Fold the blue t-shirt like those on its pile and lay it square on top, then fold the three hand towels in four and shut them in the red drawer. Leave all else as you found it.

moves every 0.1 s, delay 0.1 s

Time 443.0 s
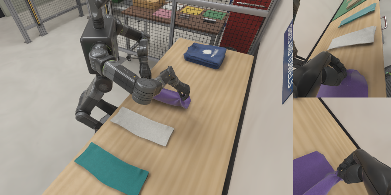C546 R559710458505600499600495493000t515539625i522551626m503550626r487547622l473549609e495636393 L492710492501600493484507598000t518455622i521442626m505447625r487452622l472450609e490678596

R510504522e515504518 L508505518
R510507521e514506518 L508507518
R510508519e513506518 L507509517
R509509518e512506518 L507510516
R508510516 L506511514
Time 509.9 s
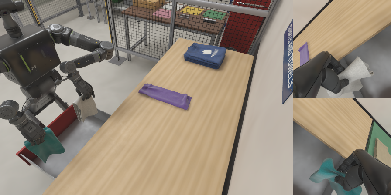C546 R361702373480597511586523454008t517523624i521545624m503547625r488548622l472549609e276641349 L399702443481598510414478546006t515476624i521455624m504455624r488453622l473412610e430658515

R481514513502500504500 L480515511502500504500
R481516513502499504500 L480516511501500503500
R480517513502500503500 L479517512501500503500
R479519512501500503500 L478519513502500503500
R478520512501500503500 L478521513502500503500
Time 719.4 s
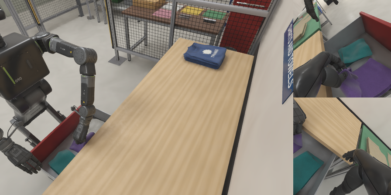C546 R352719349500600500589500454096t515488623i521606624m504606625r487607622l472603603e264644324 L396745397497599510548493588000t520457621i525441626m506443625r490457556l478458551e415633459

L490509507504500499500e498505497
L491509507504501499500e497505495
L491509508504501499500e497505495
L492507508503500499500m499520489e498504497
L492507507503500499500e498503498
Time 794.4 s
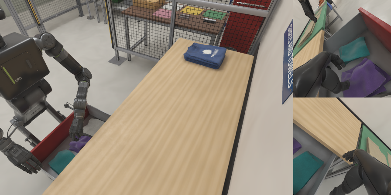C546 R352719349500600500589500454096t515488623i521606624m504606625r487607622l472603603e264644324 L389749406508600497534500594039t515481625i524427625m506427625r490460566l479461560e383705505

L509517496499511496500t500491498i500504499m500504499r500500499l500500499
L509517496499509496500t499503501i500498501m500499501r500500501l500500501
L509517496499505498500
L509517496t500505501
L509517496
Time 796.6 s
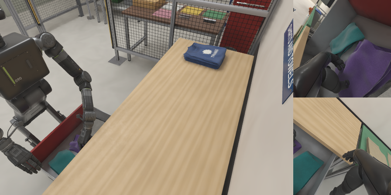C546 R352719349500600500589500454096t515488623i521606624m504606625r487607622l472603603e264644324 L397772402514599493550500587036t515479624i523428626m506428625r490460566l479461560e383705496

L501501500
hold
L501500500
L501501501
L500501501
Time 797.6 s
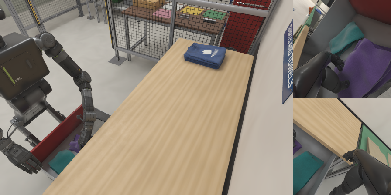C546 R352719349500600500589500454096t515488623i521606624m504606625r487607622l472603603e264644324 L397773401514599493550499587036t515479624i523428626m506428625r490460566l479461560e383705495

hold
L500500501
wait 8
L500500500t500505500i500495500m500495500
L500501499t500511500i500490500m500489500
L499501498t500515500i500485500m500485500
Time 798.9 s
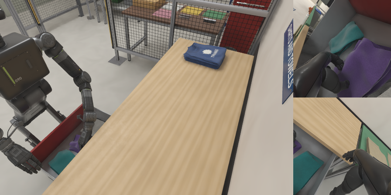C546 R352719349500600500589500454096t515488623i521606624m504606625r487607622l472603603e264644324 L397774401514599493550500587041t515481624i523425626m506425625r490460566l479461560e383705495

L499501497t500515500i500485500m500485500
L499501497
L499501498
L499501498
L499501498
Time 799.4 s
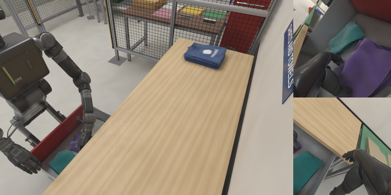C546 R352719349500600500589500454096t515488623i521606624m504606625r487607622l472603603e264644324 L396775400514599493550500587074t515498625i523408626m506408625r490460566l479461560e383705493

L499501498
L499501498
L499501497
L499501497
L499501498
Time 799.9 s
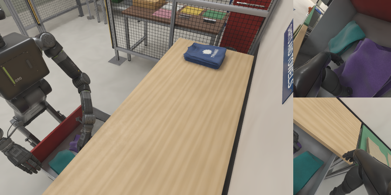C546 R352719349500600500589500454096t515488623i521606624m504606625r487607622l472603603e264644324 L396776398514599493550499587075t515498624i523408626m506408625r490460566l479461560e382705492

L499501498
L499501498
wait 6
Lt501499500
hold
hold
hold
Lt500499500
hold
hold
hold
hold
Lt500498500
hold
hold
hold
hold
Lt501500500
hold
hold
hold
hold
hold
Lt500500501
hold
hold
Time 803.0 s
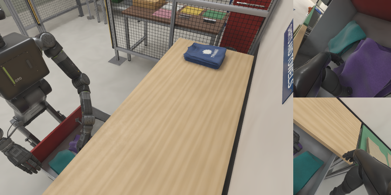C546 R352719349500600500589500454096t515488623i521606624m504606625r487607622l472603603e264644324 L395776397514599493550499587074t515498624i523408626m506408625r490460566l479461560e382705490

hold
Lt500501500
hold
Lt500501499
hold
hold
hold
hold
Lt501500500
hold
hold
hold
hold
hold
hold
hold
Lt500499500
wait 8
Lt501500501
hold
hold
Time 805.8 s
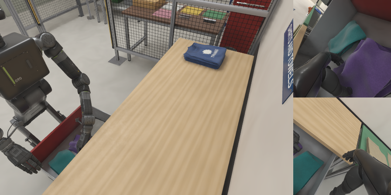C546 R352719349500600500589500454096t515488623i521606624m504606625r487607622l472603603e264644324 L395777397514599493550499587075t515498624i523408626m506408625r490460566l479461560e382705490

hold
hold
L500495501
L500490502t500500499
L500486502
L500485501499501500500
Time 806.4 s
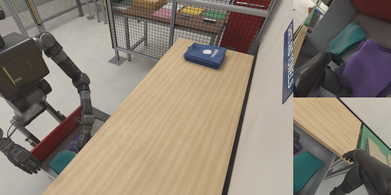C546 R352719349500600500589500454096t515488623i521606624m504606625r487607622l472603603e264644324 L395775397514599493550499587075t515498625i523408626m506408625r490460566l479461560e382705491

L500486501
L501488501
L501493501
hold
hold
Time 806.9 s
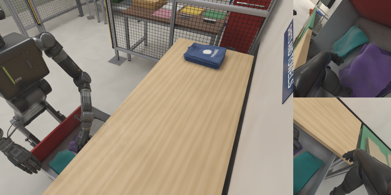C546 R352719349500600500589500454096t515488623i521606624m504606625r487607622l472603603e264644324 L395768398514599492551500586075t515498624i523408626m506408625r490460566l479461560e383704493

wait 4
L500498501t500497501m500502500
L501498502t500491501i500505500m500507500
L502498503t500487500i500510500m500512500
L502498504500499500500t500490500i500510500m500512500
L502498504t500492500i500510500m500512500
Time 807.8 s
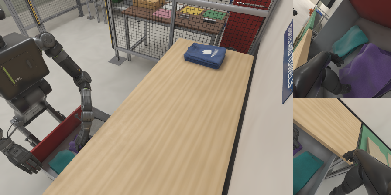C546 R352719349500600500589500454096t515488623i521606624m504606625r487607622l472603603e264644324 L395768398514599492551500586057t515488625i523415626m506417626r490460566l479461560e384704494

L502499504t500492500i500511500m500505500
L502499503t500498500i500505500m500505500
L502499504t500497500i500505500
L502500504t500497499i500504499m500503499r500500499l500500499
L502501504t501485497i500510498m500507498r500500498l500500498
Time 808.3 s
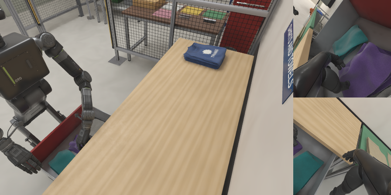C546 R352719349500600500589500454096t515488623i521606624m504606625r487607622l472603603e264644324 L396767400514599492550500587040t515481625i523426626m506427626r490460566l479461560e384704496

L502501503t500497499i500502499m500502499r499500500l500500499
L502501503t499502501i500497501m500499501r500500501
L501501503i500495501r500500501l501500501
L501501503
Lt500501500
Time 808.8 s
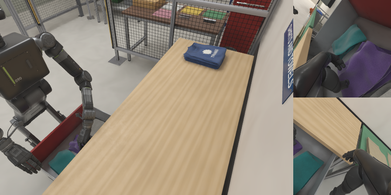C546 R352719349500600500589500454096t515488623i521606624m504606625r487607622l472603603e264644324 L397768401514599492550500587035t515478625i523428626m506428625r490460566l479461559e384704497

hold
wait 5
L501503501
L501507501
L500509501
L500509500
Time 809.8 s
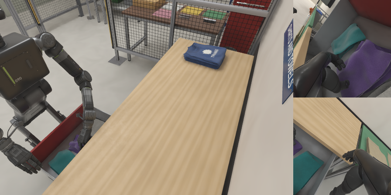C546 R352719349500600500589500454096t515488623i521606624m504606625r487607622l472603603e264644324 L397770402514599492550500587036t515479625i523428625m506428626r490460566l479461560e384704497

L500510501
L501510501500500501500
L501510501
L501507500
L500504500
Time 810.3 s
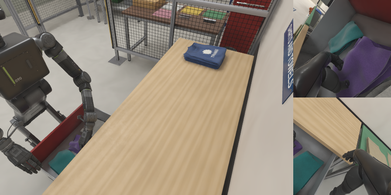C546 R352719349500600500589500454096t515488623i521606624m504606625r487607622l472603603e264644324 L397776402513599492550500587036t515479625i523428625m506428626r490460566l479461560e383705495

hold
Li501499500
hold
Lm500499500
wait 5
L500501501
Li500499501
hold
hold
hold
Li500498500
L501502501
hold
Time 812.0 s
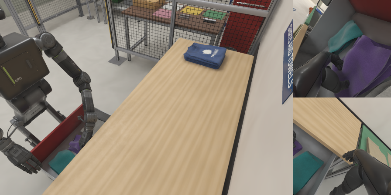C546 R352719349500600500589500454096t515488623i521606624m504606625r487607622l472603603e264644324 L397777402513599492550500587036t515479625i524428626m506427625r490460566l479461560e382705494

L500500500t501500499m500499499
hold
hold
Lt500501500m500499501
Lt500495500i500503499m500502500r500500499l500500499
Lt501488498i499507498m500505499r500500497l500500498
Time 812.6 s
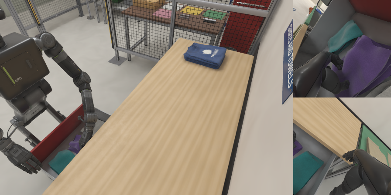C546 R352719349500600500589500454096t515488623i521606624m504606625r487607622l472603603e264644324 L397777402513599492550500587037t515479624i524428626m506427625r490460566l479461560e382705494

Lt501482497i499510498m500508498l500500497
L501501501t501488498i499507499m500506499r500500497
Lt500497500i500504500m500502500r500500497l501499497
Lt500502501m500500501r500500497
Lt500504501r500500497l501499498
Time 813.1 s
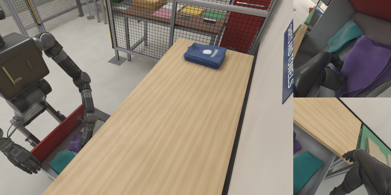C546 R351719349500600500589500454096t515488623i521606624m504606625r487607622l472603603e264644324 L397777401513599492550500587016t516466622i523435624m506434624r490460562l479460555e382705494

Lt500504501i500501500l500500498
Lr500499499l499499499
Lt500503501i501500501m500499501l500500501
Lt500503501r499499501
Lt500503501r500500502l500501502
Lr500500503l500501502
hold
Lr500500502l501500502
hold
Lr500500501l500500501
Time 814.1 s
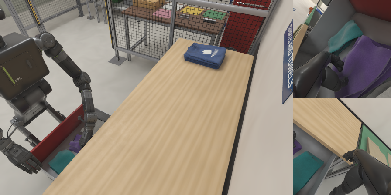C546 R352719349500600500589500454096t515488623i521606624m504606625r487607622l472603603e264644324 L397777401513599492550501587021t515471624i524436625m506433625r490459563l479460557e382705494

Ll500500501
Lr500500501
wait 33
L500501501t500507501i500494501m500495501r500500501
L499501499t500518501i500483501m500484501l500500501
L498501498t500525501i500475501m500477501r500500501
L498500498t500524500i500475500m500479500r500500501
L499501498t500519499i500479498m500484499
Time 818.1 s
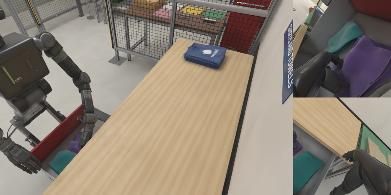C546 R352719349500600500589500454096t515488623i521606624m504606625r487607622l472603603e264644324 L397777401513599492550500587055t515488625i523419626m506416626r490459565l479461559e382705493

L499501498t500515498i500485497m500489498
L499501498m500492499
L499501498i501498499
L499501498t501501500i500505501m500498500
L499501498t501488501i500511502m500506500r500500499l500500499
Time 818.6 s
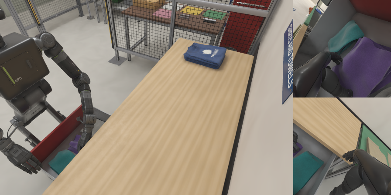C546 R351719349500600500589500454096t515488623i521606624m504606625r487607622l472603603e264644324 L396777399513599492550500587085t515503623i524402624m506404624r490460566l479461559e382705492

L499500498t501476501i499514502m500512500r500500497l500500497
L498501497t501471500i499515501m500514500l501500497
Lt501481499i500510500r500500497
L499501498t501491499i500508499m500508500r500500497l501499498
Lt501497499i500507499m500507500l500500498
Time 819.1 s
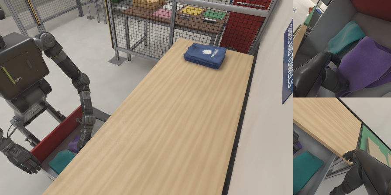C546 R351719349500600500589500454096t515488623i521606624m504606625r487607622l472603603e264644324 L395777398513599492550500587044t515478624i523420626m506418624r490460562l479461556e381705491

Lt500499500r500500497l500500498
L500501501t501500500r500500497l500500498
Li501502500r499499498l500499499
Lt500501500r499499500l500499500
Lr500499502l500500502
Lr500500503
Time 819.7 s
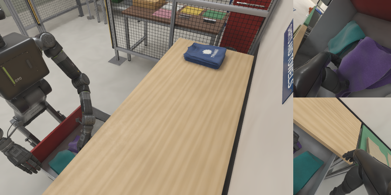C546 R351719349500600500589500454096t515488623i521606624m504606625r487607622l472603603e264644324 L395777397513599492550500587039t515479624i524425625m506424624r490459559l479459553e381705490

Lt500501500l500501502
Lr500500502l500501502
Lm500501501r500500502
Ll501500502
hold
Lr500500501
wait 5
Lr500501501
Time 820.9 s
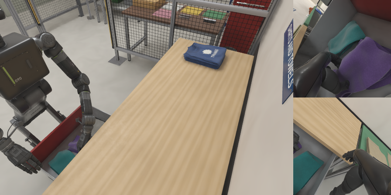C546 R352719349500600500589500454096t515488623i521606624m504606625r487607622l472603603e264644324 L395777397513599492550500587040t515480624i524426625m506424625r490460565l479460558e381705490

Ll500500501
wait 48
L501500502497501502500t500501500i500500501
L501500503495501503500i500499500
L502500504493501504500t500501501i500499500r500500501
L502499504491502505500l500501501
